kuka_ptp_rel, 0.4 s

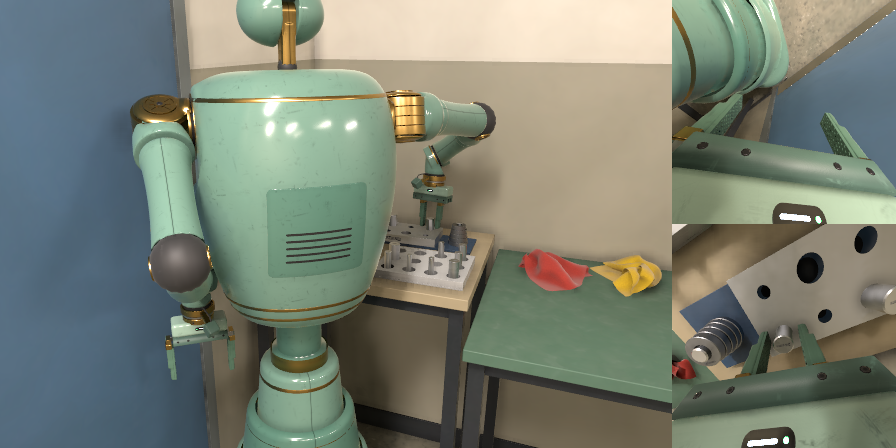R joints 82 67 -109 68 -99 75 -151, 429 -530 902, -6 8 -100, 78 62 0, 39. L joints -59 0 -8 130 15 -80 29, 33 205 775, 0 0 -100, 0 100 0, 110. Torso joints 407. Base. Camera -1053 256 1448, 90 -29 -31, -31 -95 0

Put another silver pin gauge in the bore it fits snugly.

R: PTP_REL {A1 0.39, A2 0.30, A3 -0.03, A4 0.32, A5 -0.24, A6 0.41, A7 -0.09}
R: GRIP(38.5)
